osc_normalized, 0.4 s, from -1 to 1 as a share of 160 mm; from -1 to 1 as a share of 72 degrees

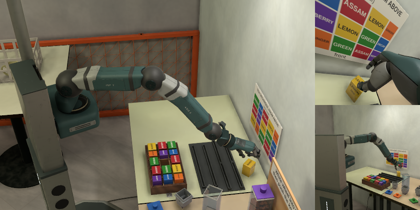R 712 -407 109, 40 -2 -92, 61 -74 28, 31, tips 15 15 125, 15 79 125, 6 43 74. Base. Camera -216 -1348 1356, 36 71 -60, 89 -46 -2

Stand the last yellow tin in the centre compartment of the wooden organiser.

[-0.009, -0.011, -0.023, 0.275, -0.173, -0.237, 0.34, 0.000, 0.000, 0.000, 0.000, 0.000, 0.000, 0.000, 0.000, 0.000, 0.000, 0.000, 0.000]
